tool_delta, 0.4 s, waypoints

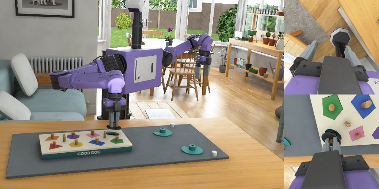R -103 565 1528, 0 100 0, -90 0 -43, 13. L 390 429 2091, 0 100 0, -66 0 -75, 94. Base. Camera 658, 1 26 96, 100 -5 0

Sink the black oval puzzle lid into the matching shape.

R500507514500500501487 L500500500 B500500500
